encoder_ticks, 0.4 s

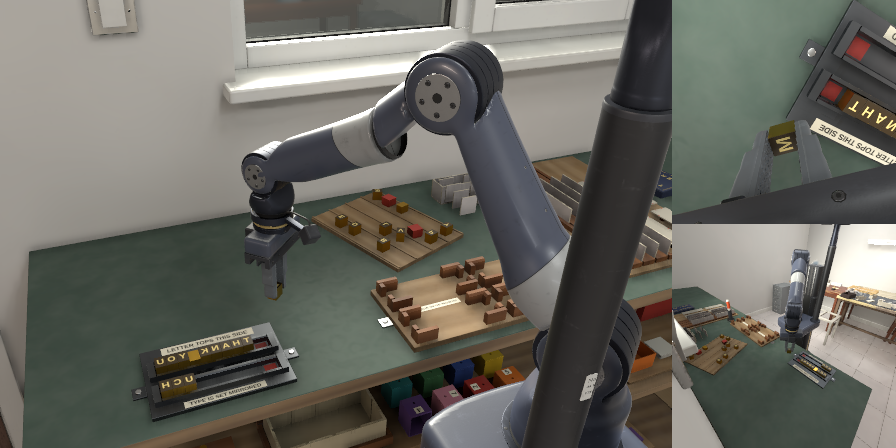R joints -37 41 76 0 63 -9, 462 300 96, 0 0 -100, -71 70 0, 23. Torso joints 410. Base. Camera -387 526 728, 80 -32 -50, -36 -93 1
1632,2514,2915,2051,2764,1948,23,410,0,0,2048

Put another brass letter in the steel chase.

1485,2544,2864,2052,2788,1722,0,410,0,0,2048
